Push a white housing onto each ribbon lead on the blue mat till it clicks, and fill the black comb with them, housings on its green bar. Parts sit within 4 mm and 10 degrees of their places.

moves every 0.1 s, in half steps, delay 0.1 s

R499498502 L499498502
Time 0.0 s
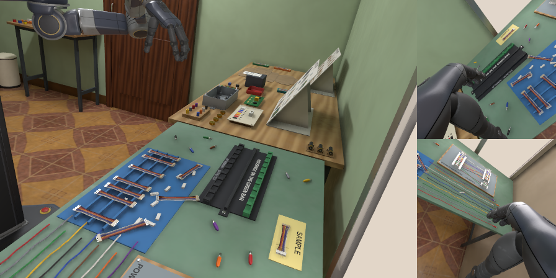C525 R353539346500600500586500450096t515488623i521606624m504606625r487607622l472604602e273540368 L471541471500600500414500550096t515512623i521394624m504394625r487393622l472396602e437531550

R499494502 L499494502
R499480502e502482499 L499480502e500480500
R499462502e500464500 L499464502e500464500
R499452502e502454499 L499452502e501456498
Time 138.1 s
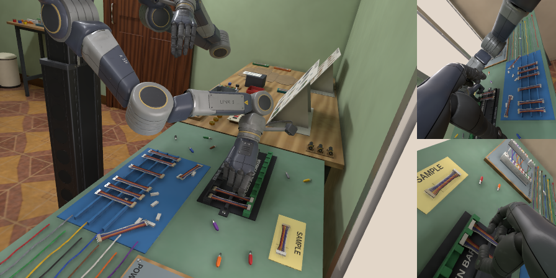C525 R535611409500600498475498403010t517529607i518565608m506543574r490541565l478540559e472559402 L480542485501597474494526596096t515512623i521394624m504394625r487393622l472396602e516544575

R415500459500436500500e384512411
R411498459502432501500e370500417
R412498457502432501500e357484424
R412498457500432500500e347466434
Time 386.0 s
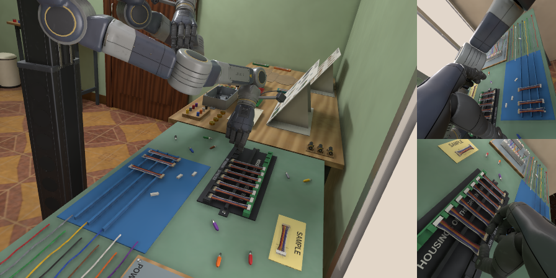C525 R540606459499600499474498403009t518530606i518564608m506543574r490540566l479539560e493543433 L480542485501597474495526596096t515512623i521394624m504394625r487393622l472396602e490552579

R479502488500484500500t500501500i500499500
R461508475500466500500t500503499i500497499m500500499r500500499l500500499
R447510464500452500500t500501500i500499500m500501500r499500500l501500500
R437512460500444500500m500500501r500500501e476512404
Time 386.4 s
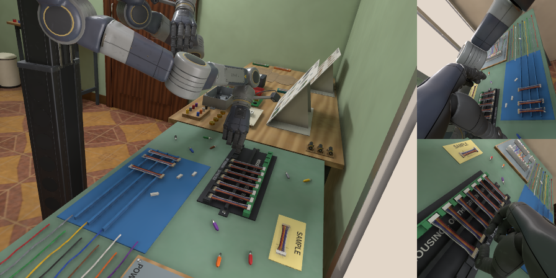C525 R536607457500600498487498401008t518530606i518563607m506543574r490540566l479539559e492545425 L480542485501597474495526596096t515512623i521394624m504394625r487393622l472396602e490552579

R427514457500436500500m500500501r500500501l500500501e469498396
R416516451500428500500e457492389
R410518446500420500500e446482384
R407518446500416500500e439466386
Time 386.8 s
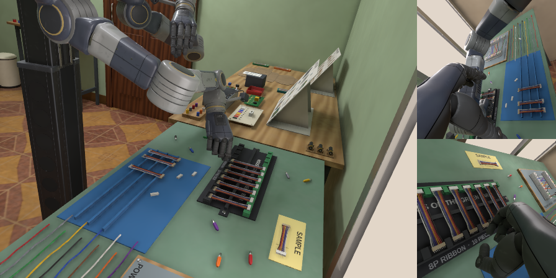C525 R521610446501600498534498406008t518531606i518563608m506543575r490540566l479539560e484545402 L480542485501597474495526596096t515512623i521394624m504394625r487393622l472396602e489552579

R407518446500418500500e432450394
R410518448499422502500e429436404
R421516455499432502500e434434426
R437512466502446501500e443440447
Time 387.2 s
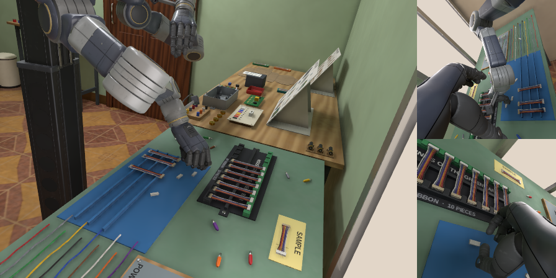C525 R499615433502600499586497449008t518531606i518563608m506543575r490540566l478539560e466531375 L480542485501597474495526596096t515512623i521394624m504394625r487393622l472396602e489552579

R458508478502466501500
R481502492499486502500
R496500499500496500500
hold
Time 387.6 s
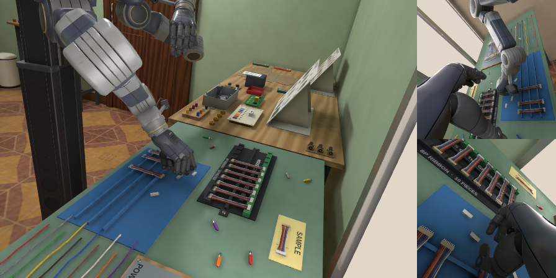C525 R492616429502600499595498469008t518531606i518563608m506543575r490540566l478539560e461526371 L480542485501597474495526596096t515512623i521394624m504394625r487393622l472396602e490552579

hold
R505508512500504500500
R512518523500506500500
R509520518
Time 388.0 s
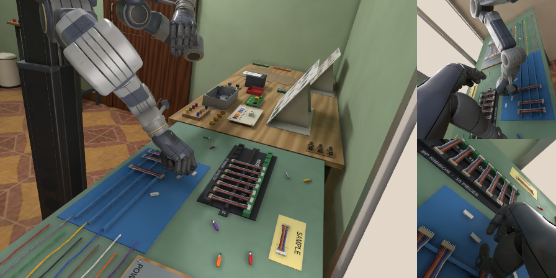C525 R492617430502600500595498468008t518531606i518563608m506543575r490540566l478539560e462527371 L480542485501597474495526596096t515512623i521394624m504394625r487393622l472396602e490552579

R503518505
R499514502
R497510500
hold
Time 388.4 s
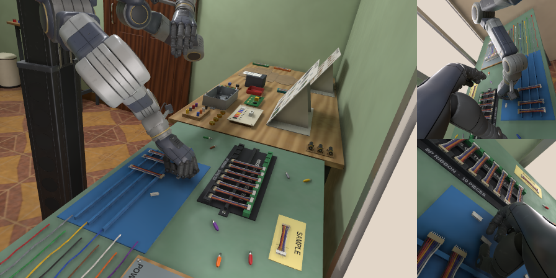C525 R494622432502600500594498467008t518531606i518563608m506543575r490540566l478539560e464533373 L480542485501597474495526596096t515512623i521394624m504394625r487393622l472396602e490552579

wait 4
R499500502
hold
hold
Rt500505500i500495500
hold
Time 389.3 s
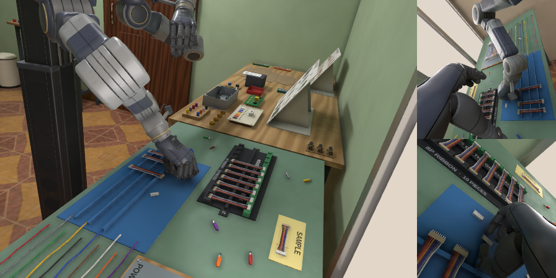C525 R494622432502600500594498467008t517531606i518563607m506543575r490540566l478539560e464533374 L480542485501597474495526596096t515512623i521394624m504394625r487393622l472396602e490552579

hold
Ri501495500
Rt500501500
Rt500501500i501495500
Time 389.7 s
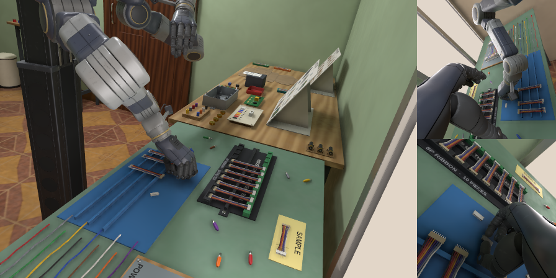C525 R494622432502600500594498467000t517536606i519557608m506543575r490540566l478539560e464533374 L480542485501597474495526596096t515512623i521394624m504394625r487393622l472396602e490552579

Rt500502500i500495500
Rt500499500i500499500
Rt500501499i500499499m500500498r500500498l501500498
R497502500m500500497r500500497l501500497
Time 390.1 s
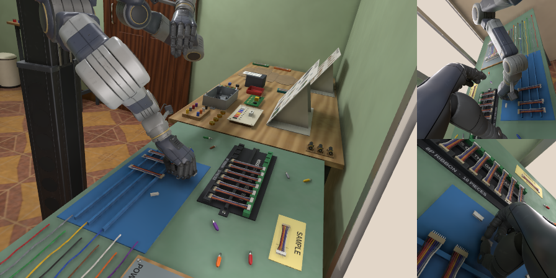C525 R494622432502600500594498467000t517535606i519555608m506543574r490540566l479539560e464533374 L480542485501597474495526596096t515512623i521394624m504394625r487393622l472396602e490552579

Rt500503499i500498499m500500497r500500497
Rm500500497r500500497l500500498
R499498502m500500497r500501498l500501498
R498494499r500501498e505492504
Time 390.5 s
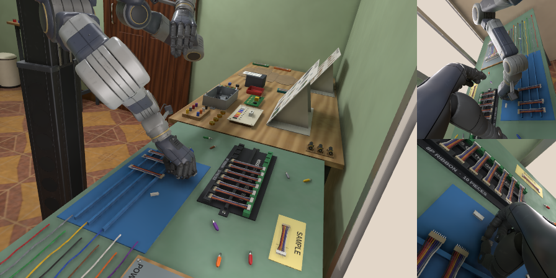C525 R494622433502600500594498467000t517536606i519555608m506544571r490540562l479539557e464533374 L480542485501597474495526596096t515512623i521394624m504394625r487393622l472396602e490552579

R498490499t501502499m500500498
R499484502
R499484502
R497490500
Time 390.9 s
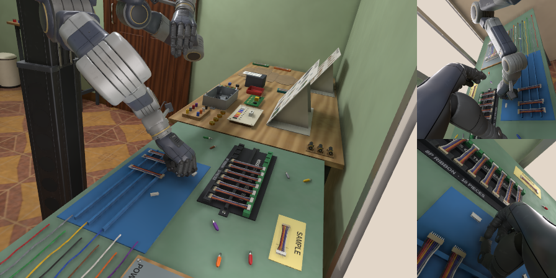C525 R494619433502600500594498467000t518536606i519555608m507544568r490541561l479540555e464531374 L480542485501597474495526596096t515512623i521394624m504394625r487393622l472396602e489552579

hold
hold
hold
R499492502t500504498i501496498m500500499r500501498l500500499
R500480497500504500500i501495498m500501498l500500498
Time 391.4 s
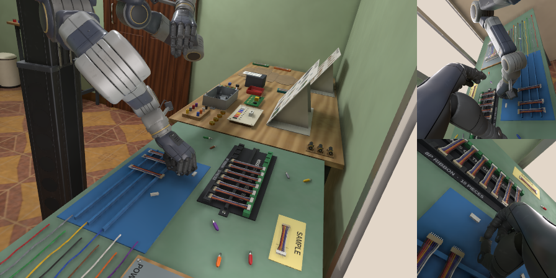C525 R494619432502600500594498467000t518536606i519555608m507544568r490541561l479540555e464530373 L480542485501597474495526596096t515512623i521394624m504394625r487393622l472396602e489552579

R503466484500518500500m500500497r500500497
R506460468500534500500m500500497r500501497l500501498e490486494
R510474451500554500500m500500497l500501498e488502493
R515492435500572500500m500501498e487522494
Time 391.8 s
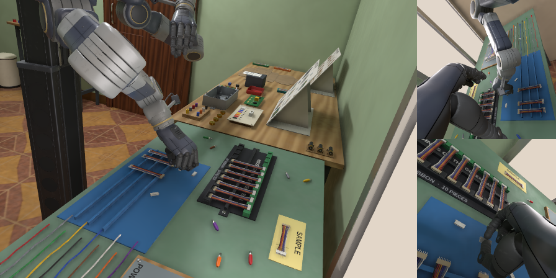C525 R495612427502600499586498450000t518536606i519554608m507544565r490542558l478541553e462528372 L480542485501597474495526596096t515512623i521394624m504394625r487393622l472396602e489552579

R518500426500584500500r499501499l500501498e484536494
R519500422499586502500e484538497
R520498420499588502500e486536498
R519500422500588500500e487532500
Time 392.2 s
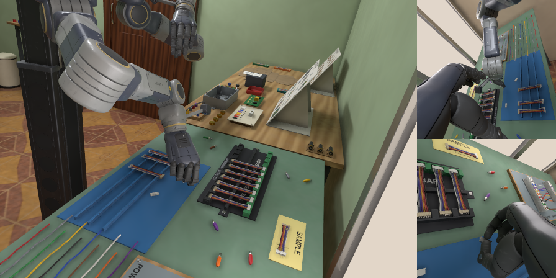C525 R499611411501600499540499408000t518536606i519554608m507545563r490543556l478542551e458534370 L480542485501597474495526596096t515512623i521394624m504394625r487393622l472396602e490552579

R516512425500584500500e491536505
R515522429498578499500e497538510
R513532443497562500500e501534511
R509536461500544500500e504532514
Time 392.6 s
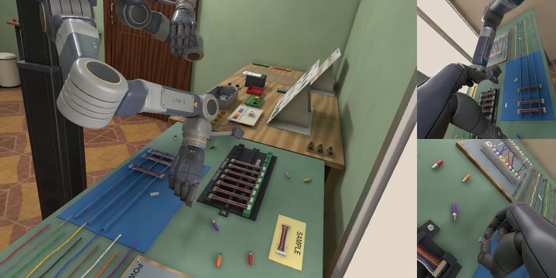C525 R503616393500600499475498403000t518536606i519554608m507545563r490543556l478542551e456543372 L480542485501597474495526596096t515512623i521394624m504394625r487393622l472396602e489552579

R504528480500522500500e505518509
R499518494498506499500
R499514502
R499514502
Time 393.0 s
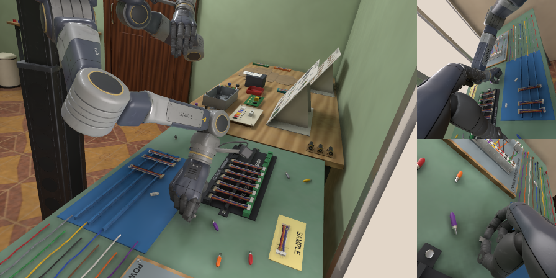C525 R504621391500600498465498407000t518536606i519554608m507545563r490543556l478542551e456547373 L480542485501597474495526596096t515512623i521394624m504394625r487393622l472396602e490552579

hold
R499502502
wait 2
Rt500502499i500498498
Rt500500501i500499500
Rt500498500i500502500
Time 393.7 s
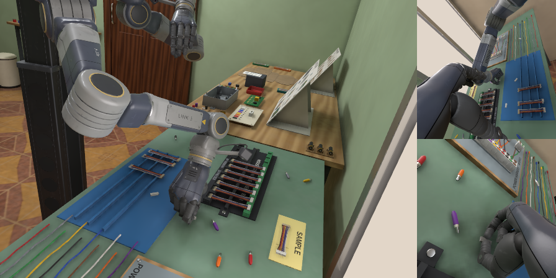C525 R504622391500600498465498406000t517536606i519554608m507545563r490543556l478542551e456547373 L480542485501597474495526596096t515512623i521394624m504394625r487393622l472396602e490552579

Rt500497500i500503500
Rt500495500i500505500
Rt500495500i499508500m500499503r500499502l500499501
Rt500497500i499508500m500499506r500500504l501497503
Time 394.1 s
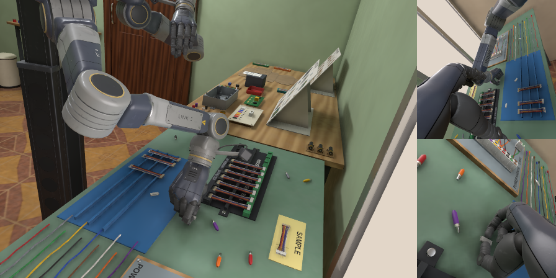C525 R504623391500600498465498406003t517533606i519557608m507545563r490543556l478542551e456547373 L480542485501597474495526596096t515512623i521394624m504394625r487393622l472396602e490552579

Rm500500506r500499504l500499504
Ri499501500m500500506l501499503
R499496502i500499500m500500505r501497504l501499505
R499486502r500498504
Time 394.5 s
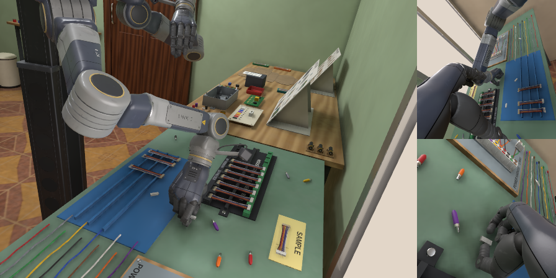C525 R504622391500600498465498406009t517530606i518564608m507544571r490542561l478540555e456547373 L480542485501597474495526596096t515512623i521394624m504394625r487393622l472396602e490552579

R497468500r500499504l500500504
R498466499m500500501
Rr500500502
R499496502r500500501
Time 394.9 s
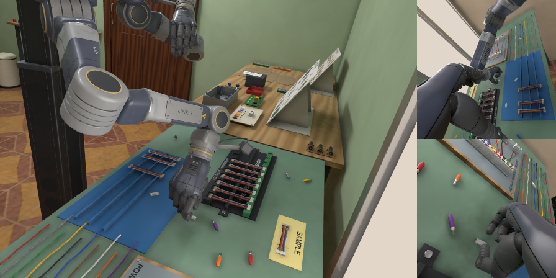C525 R504617391500600498465498406009t517530606i518564608m507544573r490540565l478539559e456545372 L480542485501597474495526596096t515512623i521394624m504394625r487393622l472396602e490552579

hold
hold
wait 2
Re491524505
Re478552510
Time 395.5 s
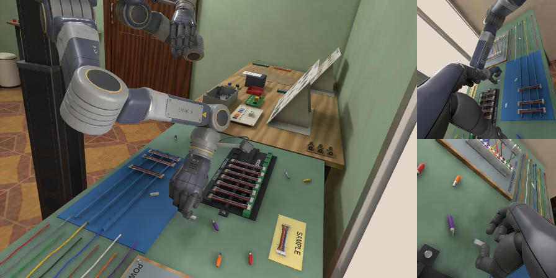C525 R504617391500600498465498406009t517530606i518564608m507544574r490540566l478539560e455547372 L480542485501597474495526596096t515512623i521394624m504394625r487393622l472396602e490552579

Re473564517
Re474562522
Re475558526
Re481550526
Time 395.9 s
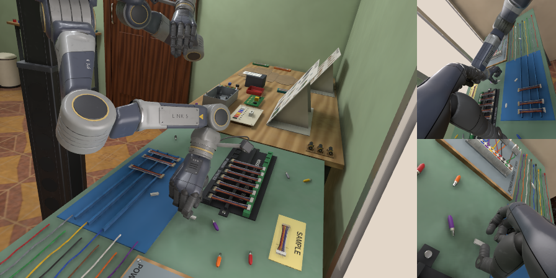C525 R504617391500600499465499406009t517530606i518564608m507544574r490540566l478539560e449561377 L480542485501597474495526596096t515512623i521394624m504394625r487393622l472396602e489552579

hold
hold
hold
R500462500e522448474
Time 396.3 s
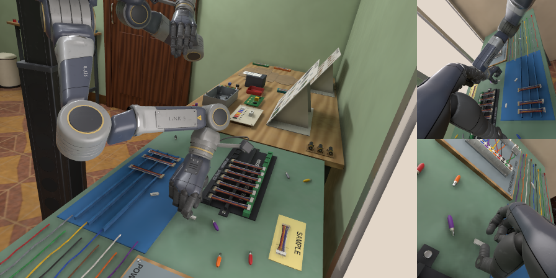C525 R504617391500600498465498406009t517530606i518564608m507544574r490540566l478539560e447564378 L480542485501597474495526596096t515512623i521394624m504394625r487393622l472396602e489552579

R499424502e537400456
R497410500e537384458
R496412502e530388470
R497410503e522392480
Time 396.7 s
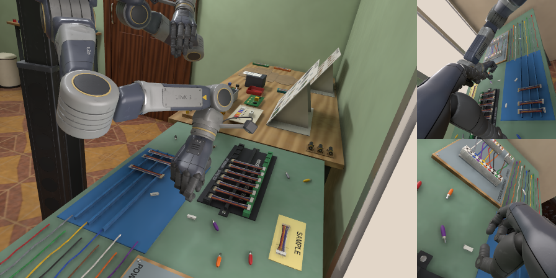C525 R504600391500600498465498406009t517530606i518564608m507544574r490540566l478539560e454541370 L480542485501597474495526596096t515512623i521394624m504394625r487393622l472396602e490552579

R499416502e517402489
R499450502e509442495
R499482502
hold
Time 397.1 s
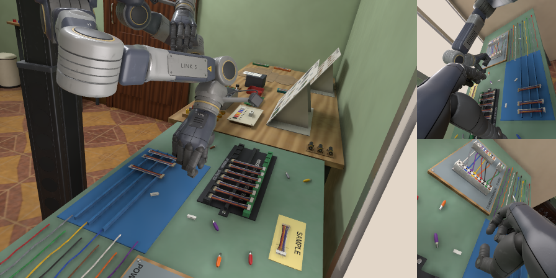C525 R504588391500600498465498406009t517530606i518564608m507544574r490540566l478539560e456528368 L480542485501597474495526596096t515512623i521394624m504394625r487393622l472396602e490552579

R498500499
hold
hold
hold
R497500503502498501500
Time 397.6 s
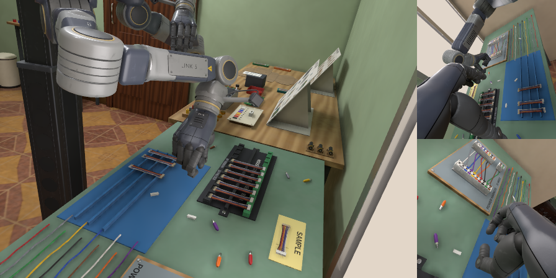C525 R504588391500600498465498406009t517530606i518564608m507544574r490540566l478539560e456528368 L480542485501597474495526596096t515512623i521394624m504394625r487393622l472396602e490552579

R495502503505494504500
R492504506508488506500
R489506509511484509500
R487508510512480510500e493492496
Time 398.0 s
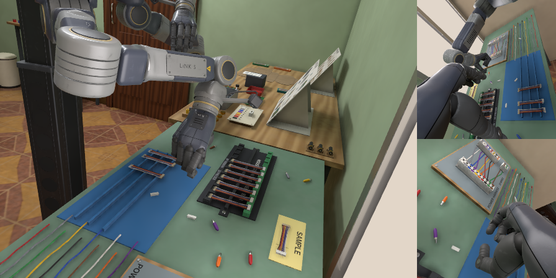C525 R503589392496600502471501404009t517530606i518564608m507544574r490540566l478539560e455528368 L480542485501597474495526596096t515512623i521394624m504394625r487393622l472396602e490552579

R485510511515476513500
R483510514518472515500
R479512519521466515500e485492493
R476512519523462516500e478492489
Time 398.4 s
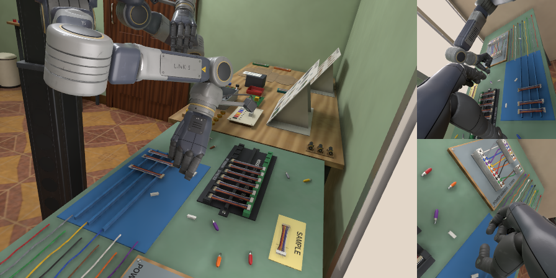C525 R499592395484598513490512401009t517530606i518564608m507544574r490540566l478539560e452527366 L480542485501597474495526596096t515512623i521394624m504394625r487393622l472396602e490552579

R472510521524458518500e478490489
R469510524527454517500e473492488
R467510524528450516500e472494490
R464508527530448514500e472486490
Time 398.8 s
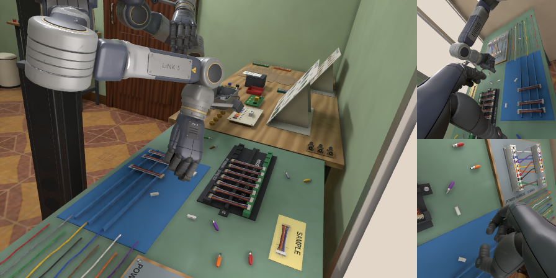C525 R493594400465591523519531407009t517530606i518564608m507544574r490540566l478539560e447525364 L480542485501597474495526596096t515512623i521394624m504394625r487393622l472396602e490552579

R461508528531446513500e469488490
R461502528532442511500e465490489
R460502529534438510500e468490491
R459502531533438507500e468490491
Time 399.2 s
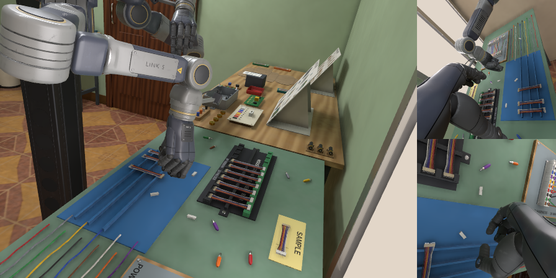C525 R483595407444579524554557438009t517530606i518564608m507544574r490540566l478539560e438522361 L480542485501597474495526596096t515512623i521394624m504394625r487393622l472396602e490552579

R459500531534438503500e463490495
R459498531533436499500e460492492
R460496529532436496500e463488495
R460494529532438493500e460488495
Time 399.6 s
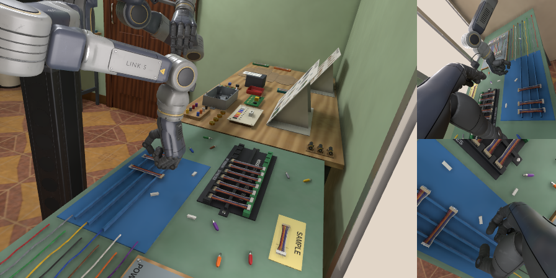C525 R475595412435575515572566478009t517530606i518564608m507544574r490540566l478539560e432520360 L480542485501597474495526596096t515512623i521394624m504394625r487393622l472396602e489552579

R464494530532440487500e460490498
R468494528530440483500e462490499
R471492528528442482500e460492498
R474492528525446479500e462492499
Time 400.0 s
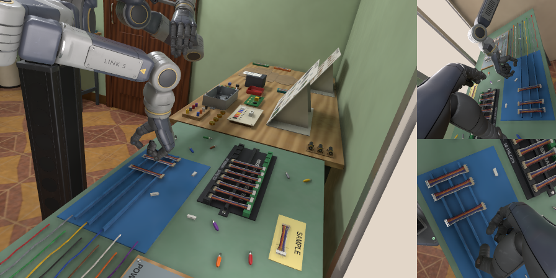C525 R468594418439579503576558528009t517530606i518564608m507544574r490540566l478539560e423517359 L480542485501597474495526596096t515512623i521394624m504394625r487393622l472396602e490552579

R477492528525450476500e466488503 L499500502
R483492527522454474500e465488502
R485490527520456473500e465492502
R487490525517460473500e471490504
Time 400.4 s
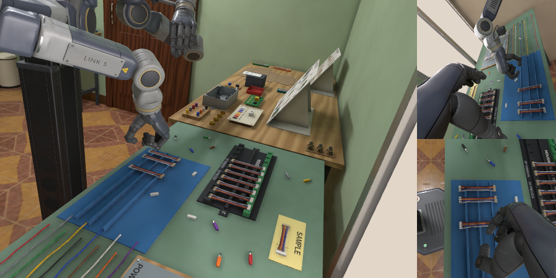C525 R464593424455589497568536564009t517530606i518564608m507544574r490540566l478539560e415515359 L480542485501597474495526596096t515512623i521394624m504394625r487393622l472396602e489552579

R492490522515464473500e472490503
R493490520513468472500e474496507
R495490519510472472500e474496507
R496490517509476474500e476492506
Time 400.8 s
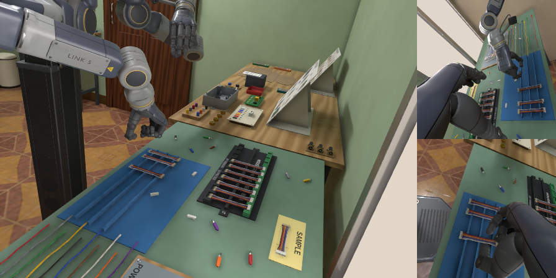C525 R463591428475597498553516583009t517530606i518564608m507544574r490540566l478539560e409513360 L480542485501597474495526596096t515512623i521394624m504394625r487393622l472396602e489552579

R499490517506478477500e482494503
R500490516505482478500e483498504
R500492513504486483500e485498503
R498494509504488485500e491496505
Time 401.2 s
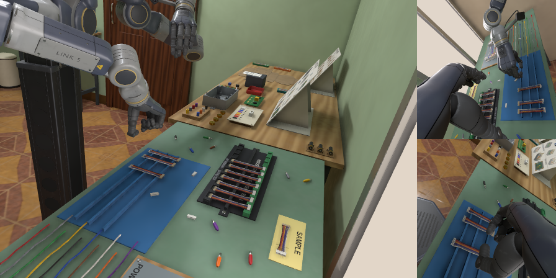C525 R464589432492600500542503591009t517530606i518564608m507544574r490540566l478539560e404512361 L480542485501597474495526596096t515512623i521394624m504394625r487393622l472396602e489552579

R499494507502492488500e490496502
R501496506502494491500
Re500500500
R499498502
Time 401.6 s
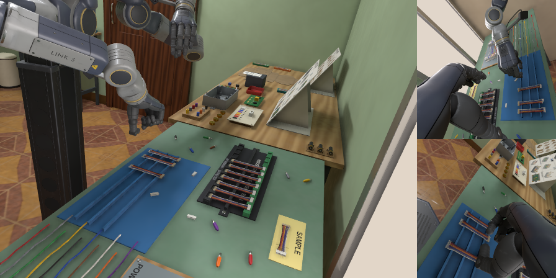C525 R465588433500600502536498593009t517530606i518564608m507544574r490540566l478539560e401511362 L480542485501597474495526596096t515512623i521394624m504394625r487393622l472396602e490552579

hold
hold
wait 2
R499514502
R499534502498500499500
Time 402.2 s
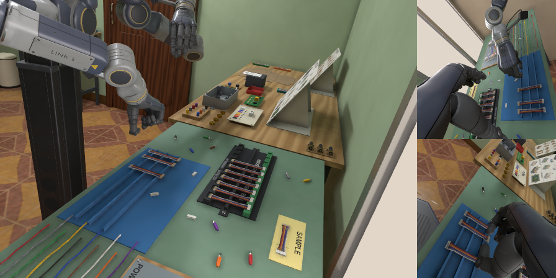C525 R465588433500600502536498593009t517530606i518564608m507544574r490540566l478539560e402511362 L480542485501597474495526596096t515512623i521394624m504394625r487393622l472396602e489552579

R499554502
R500570500
R499578502e523550491
R497576500e524546496
